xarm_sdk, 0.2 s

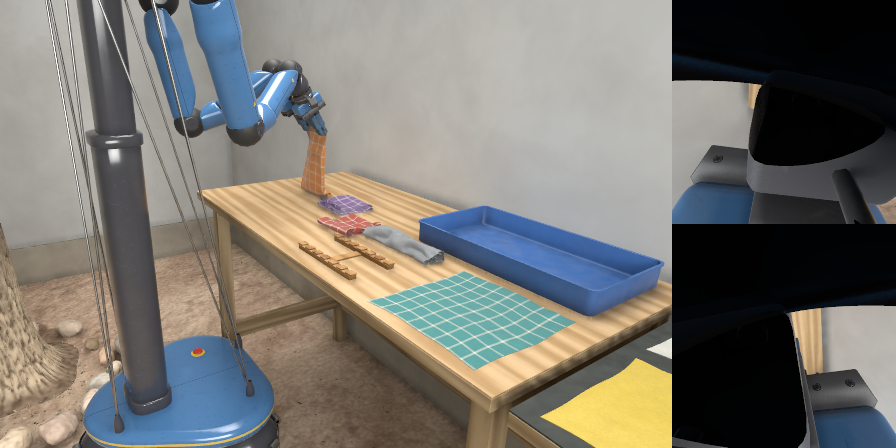R 534 47 238, 53 2 -85, 85 -1 53, 5. L 532 145 240, 54 -3 -84, -84 0 -54, 5. Base. Camera -331 -1378 478, 52 79 -32, 84 -54 1
right.set_servo_cartesian([533.5, 47.3, 237.8, 147.8, -1.5, 90.1])
right.set_gripper_position(44)
left.set_servo_cartesian([531.9, 145.0, 240.2, -147.3, -1.2, -90.9])
left.set_gripper_position(43)
base.move(0.0, 0.0, 0.0)

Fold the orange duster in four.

right.set_servo_cartesian([518.6, 46.8, 224.5, 148.5, -1.6, 90.1])
right.set_gripper_position(0)
left.set_servo_cartesian([517.3, 145.9, 227.0, -147.9, -1.1, -90.4])
left.set_gripper_position(0)
base.move(0.0, -0.1, 0.0)
